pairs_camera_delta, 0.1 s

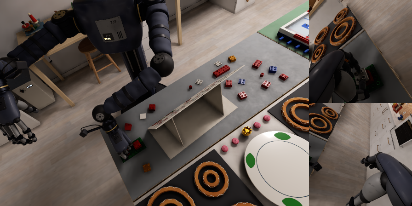R -416 74 598, 17 53 83, 29 78 -56, 96, tips 15 -12 123, 21 106 124, 4 106 125, -13 107 122, -28 104 102. L -139 224 804, 17 54 83, -52 -66 54, 16, tips 17 -25 107, 18 -67 108, 6 -45 64, -10 -42 58, -22 -42 53. Base. Camera 796, -17 -54 -83

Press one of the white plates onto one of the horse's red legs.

R: position x=+0 y=+0 z=+0 | L: position x=+0 y=+0 z=+1 rotation rx=-0.3 ry=-0.8 rz=+0.6 grip=-15 thumb thumb_x=+0 thumb_y=-3 thumb_z=-2 index index_x=+1 index_y=+5 index_z=-2 middle middle_x=+0 middle_y=+0 middle_z=+0 ring ring_x=+0 ring_y=+1 ring_z=+1 little little_x=+1 little_y=+1 little_z=+1 | base forward=+0 left=+0 turn_left=+0.0
